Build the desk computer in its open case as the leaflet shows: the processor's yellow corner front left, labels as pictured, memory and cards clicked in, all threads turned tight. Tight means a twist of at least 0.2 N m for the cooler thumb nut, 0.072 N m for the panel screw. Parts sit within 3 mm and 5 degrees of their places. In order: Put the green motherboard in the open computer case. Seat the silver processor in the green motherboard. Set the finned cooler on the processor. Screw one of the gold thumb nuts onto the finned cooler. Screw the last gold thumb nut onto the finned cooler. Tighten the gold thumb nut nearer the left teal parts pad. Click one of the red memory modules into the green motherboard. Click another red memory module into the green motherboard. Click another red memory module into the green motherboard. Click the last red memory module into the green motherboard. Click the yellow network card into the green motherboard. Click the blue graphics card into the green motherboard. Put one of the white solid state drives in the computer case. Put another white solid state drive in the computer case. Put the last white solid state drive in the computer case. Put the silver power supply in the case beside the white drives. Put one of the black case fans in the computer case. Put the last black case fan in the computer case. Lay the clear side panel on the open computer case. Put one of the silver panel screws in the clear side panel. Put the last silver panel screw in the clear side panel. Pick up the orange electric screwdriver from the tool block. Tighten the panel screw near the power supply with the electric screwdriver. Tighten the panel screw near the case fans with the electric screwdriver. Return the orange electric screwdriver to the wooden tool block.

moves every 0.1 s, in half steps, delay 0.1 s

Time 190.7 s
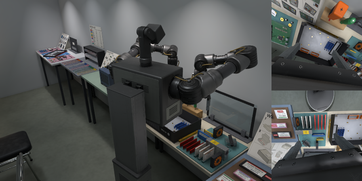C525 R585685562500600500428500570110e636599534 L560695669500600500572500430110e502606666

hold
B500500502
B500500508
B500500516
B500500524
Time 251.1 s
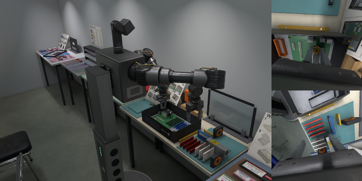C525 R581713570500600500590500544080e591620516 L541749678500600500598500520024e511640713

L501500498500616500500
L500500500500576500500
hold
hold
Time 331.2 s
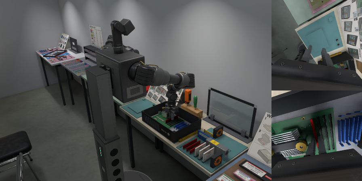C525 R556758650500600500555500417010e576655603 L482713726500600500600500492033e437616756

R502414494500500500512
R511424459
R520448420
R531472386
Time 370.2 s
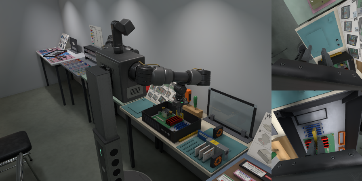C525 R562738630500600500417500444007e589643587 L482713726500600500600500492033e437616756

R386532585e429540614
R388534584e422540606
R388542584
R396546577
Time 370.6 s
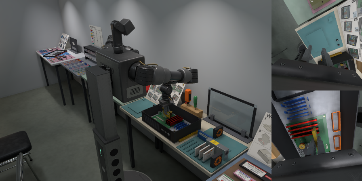C525 R541744645500600500417500444007e577649605 L482713726500600500600500492033e437616756

R416542562
R446530541
R474516521
hold
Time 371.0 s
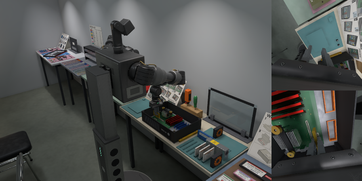C525 R524752658500600500417500444007e561657618 L481713726500600500600500492033e437616756

hold
hold
hold
R499508497
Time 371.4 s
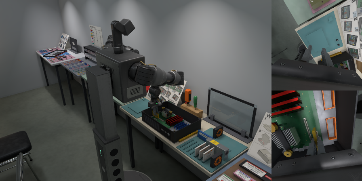C525 R523753659500600500417500444007e560658619 L482713726500600500600500492033e437616756

R501516496
R501518496
R501516498
R500514500
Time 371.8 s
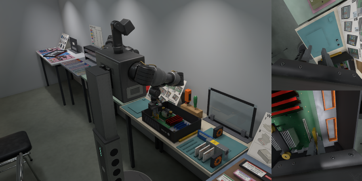C525 R523755659500600500417500444007e560659619 L482713726500600500600500492033e437616756

R500512500
hold
hold
hold
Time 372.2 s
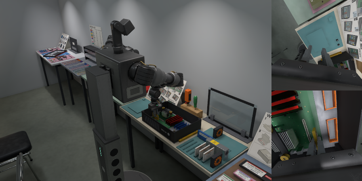C525 R523757659500600500417500444007e559660618 L482713726500600500600500492033e437616756

R500512500
R500518500
R500522500
R500522500
R500520500
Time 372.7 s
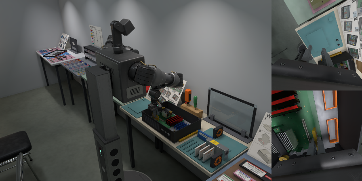C525 R523758659500600500417500444007e558661618 L482713726500600500600500492033e437616756

hold
hold
R500512500
R500504500
R500498500
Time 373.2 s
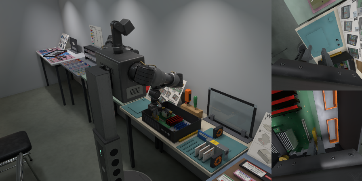C525 R523758659500600500417500444007e559661618 L482713726500600500600500492033e437616756

R500494500
hold
hold
hold
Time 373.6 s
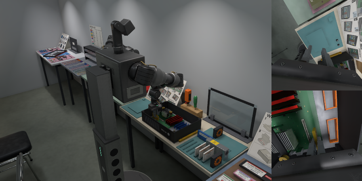C525 R523758659500600500417500444007e559661618 L482713726500600500600500492033e437616756

hold
R500500500
R500502500
R500502500
hold
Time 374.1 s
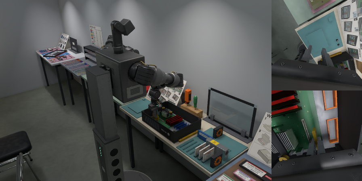C525 R523758659500600500417500444007e559661618 L482713726500600500600500492033e437616756

hold
R500500500500500500511
hold
hold
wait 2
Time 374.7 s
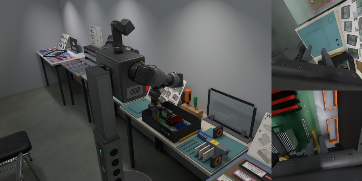C525 R523758659500600500417500444018e559661618 L482713726500600500600500492033e437616756

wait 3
R500486500
R501468498e511476505
R508448491e524462499
R522438478
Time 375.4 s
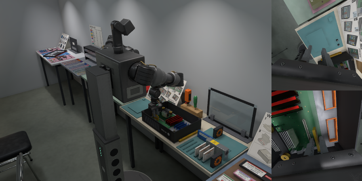C525 R523754658500600500417500444018e561657619 L482713726500600500600500492033e437616756

R549450451
R577472424500500500516
R594484409
R597486406e581474400
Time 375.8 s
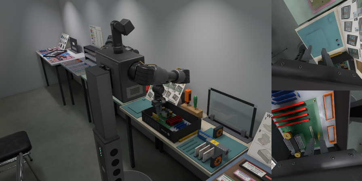C525 R534745647500600500417500444025e576652606 L482713726500600500600500492033e437616756

R598486404e574472393
R594488406e564472389
R594488406
R597488406
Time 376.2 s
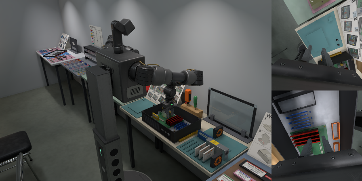C525 R554742628500600500417500444034e590646583 L482713726500600500600500492033e437616756

R595486407
R597488406
R595488407e519468388
R597490406e512466388
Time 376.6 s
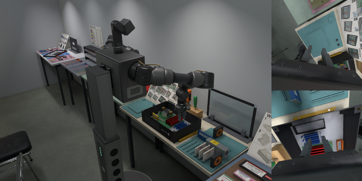C525 R572740612500600500417500444034e595642564 L482713726500600500600500492033e437616756

R594502409500498500500e503478398
R595516407e496490406
R592526410e491498420
R584530417e490502436
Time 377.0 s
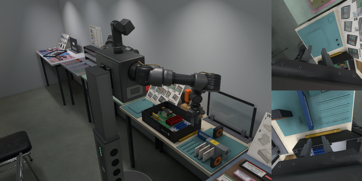C525 R594741591500600500418500443034e596637539 L482713726500600500600500492033e437616756

R564528437
R539520463
R514510486
hold
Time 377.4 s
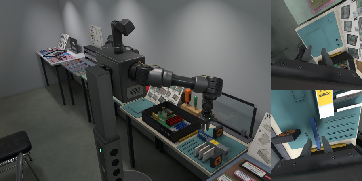C525 R605746580500600500418500443034e595638533 L482713726500600500600500492033e437616756

hold
R500500500
hold
R499504502
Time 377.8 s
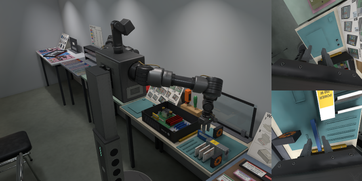C525 R605746579500600500418500443034e595638533 L482713726500600500600500492033e437616756

R496508507
R497520508500502500500
R498536506
R499544502
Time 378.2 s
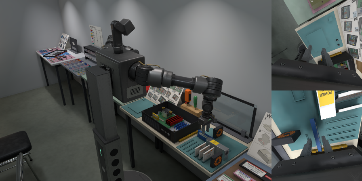C525 R605749580500600500417500444034e595641535 L482713726500600500600500492033e437616756

R500540500
R501528498
R500518500
R498510499
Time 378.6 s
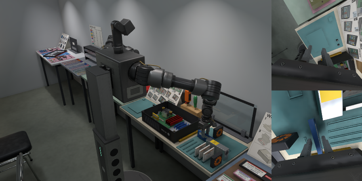C525 R605756581500600500417500444034e594645536 L482713726500600500600500492033e437616756

hold
hold
hold
R500500500500500500466
hold
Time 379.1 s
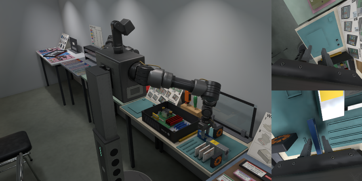C525 R605757580500600500417500444034e594646537 L482713726500600500600500492033e437616756

hold
hold
hold
hold
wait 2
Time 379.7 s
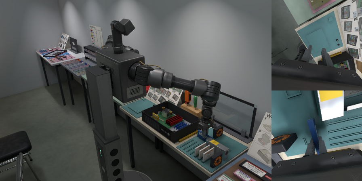C525 R604757580499600500417499444014e594646537 L482713726500600500600500492033e437616756

R502462501
R502426501
R502406501e508438477
R498406499
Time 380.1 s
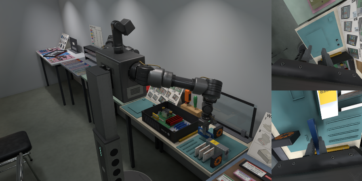C525 R605746580500600500417500444014e595638533 L482713726500600500600500492033e437616756

R500406500
R500412500
R500444500
R498478499
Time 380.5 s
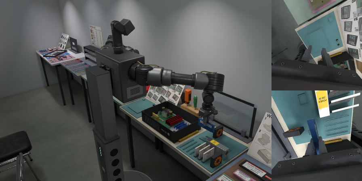C525 R605729580500600500417500444014e595629529 L482713726500600500600500492033e437616756

hold
hold
hold
R486498517
R469498535
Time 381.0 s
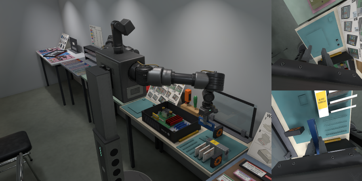C525 R605729580500600500417500444014e595629529 L482713726500600500600500492033e437616756

R443496563e511502555
R423494583e513504578
R410492599e512504597
R406494601
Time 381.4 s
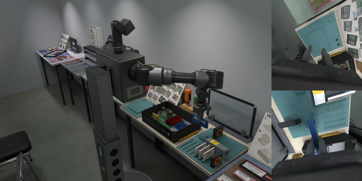C525 R595729592500600500417500444014e597629539 L482713726500600500600500492033e437616756

R407494599
R405498600
R408508598
R410518596e471528627
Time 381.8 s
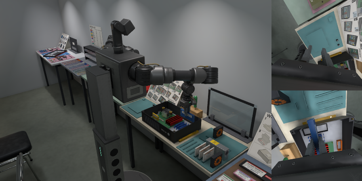C525 R575728612500600500417500444014e597632563 L482713726500600500600500492033e437616756

R410526599e461530628
R410530599e451534624
R412532595e442538615
R410532596e433534614
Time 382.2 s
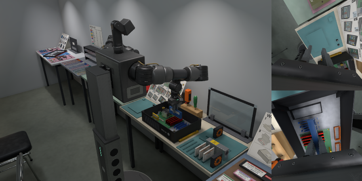C525 R555734634500600500417500444014e586641594 L482713726500600500600500492033e437616756

R410532596
R412536593
R430544576
R451552552
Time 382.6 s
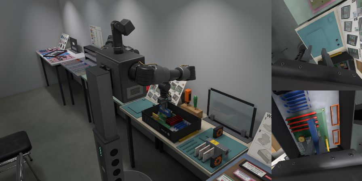C525 R537741654500600499417499444014e571648614 L482713726500600500600500492033e437616756

R478548526
R494538508
R502522497
hold
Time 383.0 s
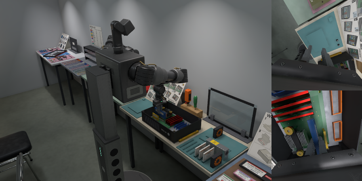C525 R532750659500600500417500444014e565654616 L482713726500600500600500492033e437616756

hold
hold
R500504500
R501510498
